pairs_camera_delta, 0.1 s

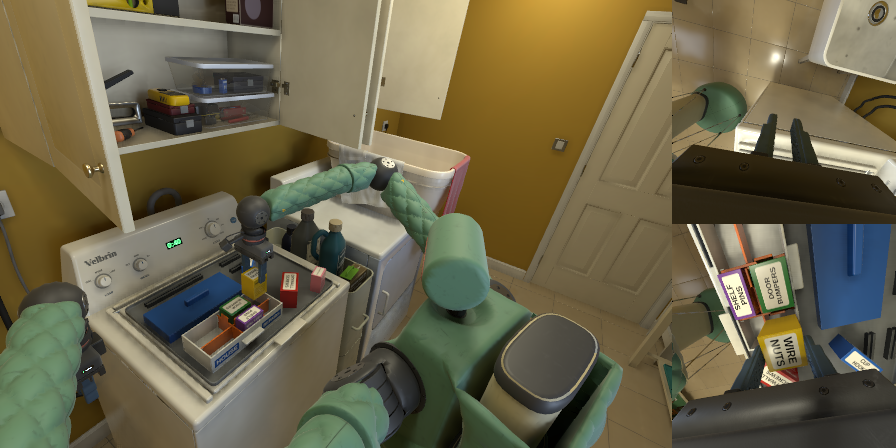R -244 149 1005, -11 87 48, -83 -34 45, 52. L -477 320 648, -10 87 48, -83 -34 45, 20. Base. Camera 785, 10 -87 -48

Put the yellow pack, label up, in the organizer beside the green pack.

R: position x=-2 y=+13 z=+7 rotation rx=+0.3 ry=+0.4 rz=-0.6 grip=-3 | L: position x=+0 y=+0 z=+0 | base forward=+0 left=+0 turn_left=+0.0
